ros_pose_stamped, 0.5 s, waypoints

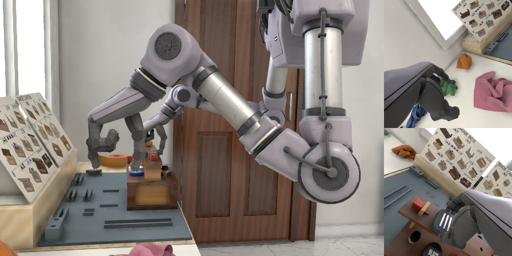R 449 -365 194, -2 1 -100, 97 26 -1, 45, tips 15 14 124, 23 74 125, 5 74 124, -12 43 56, -28 40 51. L 380 300 294, 0 0 -100, -100 0 0, 38, tips 15 -10 124, 24 -82 125, 5 -44 74, -11 -40 66, -27 -38 59. Base. Camera 182 959 438, 9 -99 -12, -100 -10 2
right_pose: {position: {x: 0.4492, y: -0.3645, z: 0.1937}, orientation: {x: -0.608, y: -0.794, z: 0.000, w: 0.010}}
right_gripper: {position: 0.0449}
right_thumb: {thumb_x: 0.0147, thumb_y: 0.0142, thumb_z: 0.1235}
right_index: {index_x: 0.0229, index_y: 0.0740, index_z: 0.1247}
right_middle: {middle_x: 0.0050, middle_y: 0.0741, middle_z: 0.1244}
right_ring: {ring_x: -0.0118, ring_y: 0.0428, ring_z: 0.0560}
right_little: {little_x: -0.0277, little_y: 0.0400, little_z: 0.0508}
left_pose: {position: {x: 0.3800, y: 0.3004, z: 0.2938}, orientation: {x: -0.706, y: 0.708, z: -0.001, w: 0.002}}
left_gripper: {position: 0.0379}
left_thumb: {thumb_x: 0.0148, thumb_y: -0.0102, thumb_z: 0.1240}
left_index: {index_x: 0.0237, index_y: -0.0824, index_z: 0.1255}
left_middle: {middle_x: 0.0050, middle_y: -0.0437, middle_z: 0.0742}
left_ring: {ring_x: -0.0113, ring_y: -0.0399, ring_z: 0.0659}
left_little: {little_x: -0.0271, little_y: -0.0377, little_z: 0.0595}
base: {forward: 0.0000, left: 0.0000, turn_left: 0.000}

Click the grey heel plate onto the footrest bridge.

right_pose: {position: {x: 0.4488, y: -0.3650, z: 0.1969}, orientation: {x: -0.606, y: -0.795, z: 0.001, w: 0.010}}
right_gripper: {position: 0.0299}
right_thumb: {thumb_x: 0.0230, thumb_y: 0.0764, thumb_z: 0.0915}
right_index: {index_x: 0.0202, index_y: 0.0427, index_z: 0.1141}
right_middle: {middle_x: 0.0050, middle_y: 0.0451, middle_z: 0.1119}
right_ring: {ring_x: -0.0117, ring_y: 0.0429, ring_z: 0.0561}
right_little: {little_x: -0.0275, little_y: 0.0401, little_z: 0.0507}
left_pose: {position: {x: 0.3798, y: 0.3003, z: 0.2938}, orientation: {x: -0.706, y: 0.708, z: -0.001, w: 0.002}}
left_gripper: {position: 0.0381}
left_thumb: {thumb_x: 0.0142, thumb_y: -0.0099, thumb_z: 0.1240}
left_index: {index_x: 0.0241, index_y: -0.0820, index_z: 0.1253}
left_middle: {middle_x: 0.0050, middle_y: -0.0437, middle_z: 0.0743}
left_ring: {ring_x: -0.0115, ring_y: -0.0403, ring_z: 0.0651}
left_little: {little_x: -0.0271, little_y: -0.0379, little_z: 0.0593}
base: {forward: -0.0001, left: -0.0001, turn_left: 0.000}
